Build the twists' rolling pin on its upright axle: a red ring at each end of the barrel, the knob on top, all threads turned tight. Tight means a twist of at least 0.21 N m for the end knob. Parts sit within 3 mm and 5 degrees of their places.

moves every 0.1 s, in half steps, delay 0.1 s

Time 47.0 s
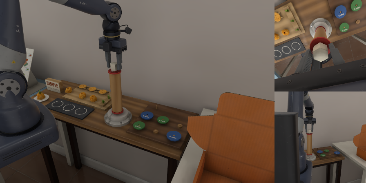C529 R472593474501600500594500466044e410493434

R500498500500394500500
R500498500500396500500
R499500497500394500500
R499500497500394500500
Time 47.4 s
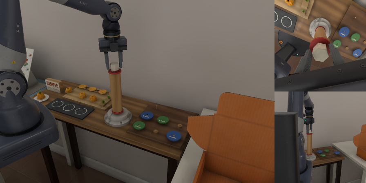C529 R472593474501600500594500535044e410493434

R501500498500396500500
R500498500500394500500
R498498499500402500500
R498500499501440498500
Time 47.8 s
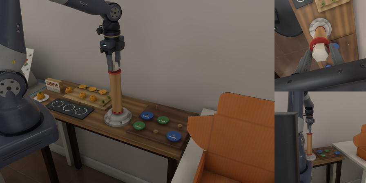C529 R473593474500600500540500592044e410493434

hold
R501498498500498500500
R501498498500500500460
R499500497500500500460
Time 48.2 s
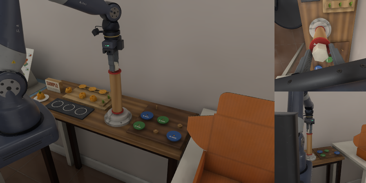C529 R473593474501600500524500597041e410493434

R498500499500500500460
hold
R501500498500508500500
R501500498500544500500
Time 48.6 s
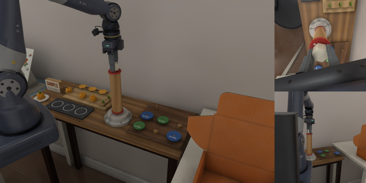C529 R472593474501600500524500597031e410493434

R498500499500584500500
R498500499500602500500
R499500497500608500500
R501500498502606501500
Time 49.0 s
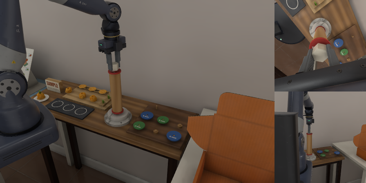C529 R472593474501600500577499564031e410493434

R501500498502606501500
R498500499500606500500
R498500499500604500500
R498500499500606500500
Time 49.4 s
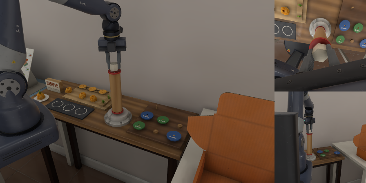C529 R472593474501600500599499490031e410493434

R501500498500606500500
R501500498502606501500
R499500497502606501500
R498500499500606500500
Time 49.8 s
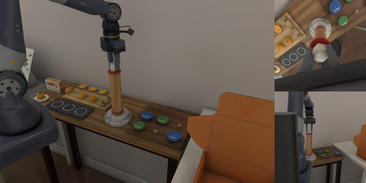C529 R473593474501600501562500421031e410493433

R498500499499608502500
R500500500499606502500
R499500497502606501500
R499500497502608501500
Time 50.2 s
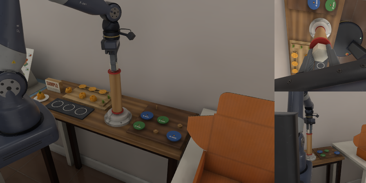C529 R473593474501600500475501403031e410493433

R498500499500604500500
R500500500499604502500
R500500500502606501500
R499500497502606501500
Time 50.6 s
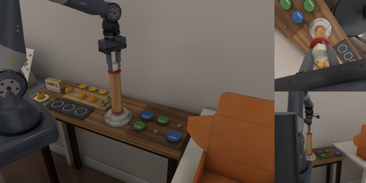C529 R473593474501600500413501450031e410493434

R498500499500606500500
R498500499500606500500
R498500499500606500500
R501500498502608501500
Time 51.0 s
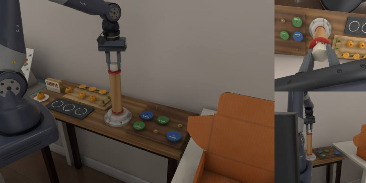C529 R472593474501600500402501519031e410493434

R501500498502598501500
R500500500500562500500
R498498499500520500500
hold
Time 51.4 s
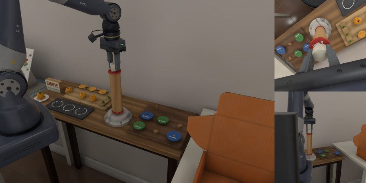C529 R472593474501600500428501569031e410493434

hold
R500498500500500500513
hold
hold
